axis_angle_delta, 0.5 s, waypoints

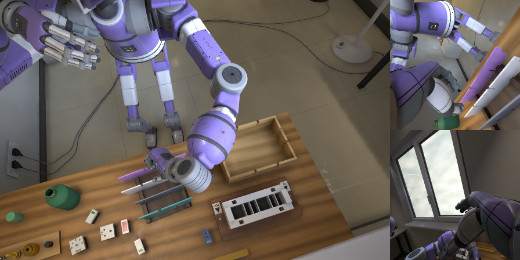R 383 36 548, 1 85 -53, 89 23 39, 96, tips 15 -12 123, 21 106 124, 4 106 125, -13 107 122. L 543 72 157, 16 -58 -80, 97 25 1, 32, tips 15 -24 124, 24 -70 125, 6 -70 125, -10 -40 66. Base. Camera 777 210 896, -44 1 -90, 12 99 -4

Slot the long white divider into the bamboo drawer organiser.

right thumb: 0.0 0.0 0.0
left position: 0.1 -0.1 -3.0; rotation: 0.56 0.51 0.65 0.1; gripper: 2.2; thumb: 0.0 -0.5 0.0; index: 0.0 0.4 0.0; middle: 0.0 0.6 0.0; ring: 0.0 0.0 0.0
